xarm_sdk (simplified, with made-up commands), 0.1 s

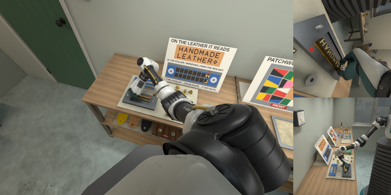R 507 -297 50, 49 26 -83, -57 81 -8, 6, tips 16 31 124, 16 59 126, 7 45 65, -10 43 57, -22 41 52. Base. Head -38 55. Camera 48 -49 739, 45 -36 -82, -62 -78 0
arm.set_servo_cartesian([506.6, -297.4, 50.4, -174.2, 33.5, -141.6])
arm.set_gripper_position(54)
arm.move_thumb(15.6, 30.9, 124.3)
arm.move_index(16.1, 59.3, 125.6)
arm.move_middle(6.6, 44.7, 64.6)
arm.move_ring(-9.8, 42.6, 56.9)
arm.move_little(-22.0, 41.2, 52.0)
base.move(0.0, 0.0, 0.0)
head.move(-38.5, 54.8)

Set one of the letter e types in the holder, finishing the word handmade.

arm.set_servo_cartesian([508.1, -300.6, 46.4, -180.2, 33.7, -144.9])
arm.set_gripper_position(0)
arm.move_thumb(16.6, 38.9, 122.2)
arm.move_index(17.0, 51.6, 123.4)
arm.move_middle(6.6, 44.6, 63.8)
arm.move_ring(-9.8, 43.1, 56.2)
arm.move_little(-21.0, 40.9, 52.5)
